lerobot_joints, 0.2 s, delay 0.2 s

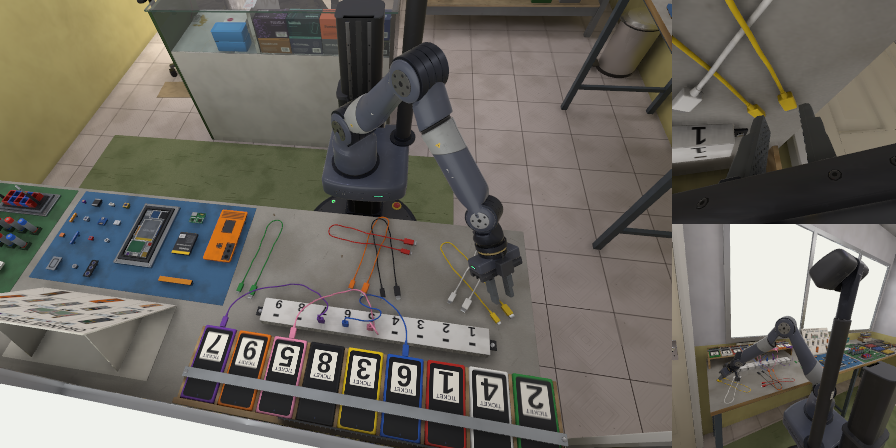R joints -45 44 84 -29 15 -141, 519 419 40, 53 35 -77, -53 84 1, 31. Torso joints 463. Base. Camera 892 130 908, -52 -14 -84, -14 99 -8
{"j1.pos": -45.0, "j2.pos": 44.1, "j3.pos": 83.5, "j4.pos": -29.4, "j5.pos": 15.1, "j6.pos": -141.1, "grip.pos": 28, "t1.pos": 463.2, "forward.pos": 0.0, "left.pos": 0.0, "turn_left.pos": 0.0}

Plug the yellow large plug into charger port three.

{"j1.pos": -45.3, "j2.pos": 45.0, "j3.pos": 83.5, "j4.pos": -32.2, "j5.pos": 14.1, "j6.pos": -139.5, "grip.pos": 28, "t1.pos": 463.3, "forward.pos": 0.0, "left.pos": 0.0, "turn_left.pos": 0.0}
